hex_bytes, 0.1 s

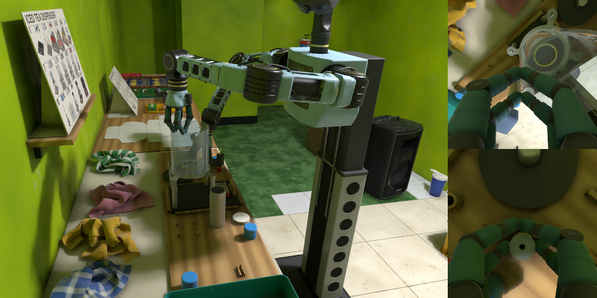R -107 667 1360, -26 90 -34, -79 0 61, 0, tips 19 -9 126, 19 3 124, -19 22 131, -19 -23 131. L -140 386 1046, 0 100 -1, 47 1 88, 0, tips 19 3 131, 19 -7 131, -19 -7 131, -19 5 130. Base. Camera 1484, 1 40 92, 100 -2 0

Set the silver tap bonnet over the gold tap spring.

8717B876C7E67FF839E598007B281A800874827800880833800780833800800800800800800FFF800800800800800800800800800800800800800800800
